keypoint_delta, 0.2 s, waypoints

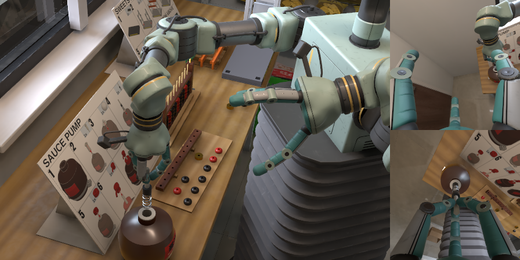R -55 802 819, 0 100 0, 22 0 98, 4, tips 0 -8 145, 10 6 145, -8 5 145. L 119 523 670, -93 37 -3, 0 7 100, 142, tips 0 82 147, 71 -41 147, -71 -41 147. Base. Camera 1079, 4 63 77, 100 -6 0

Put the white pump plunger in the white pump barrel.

R500511498498499492502499510t500518489i475487482m525489482 L500500501500500499499499499 B500500500
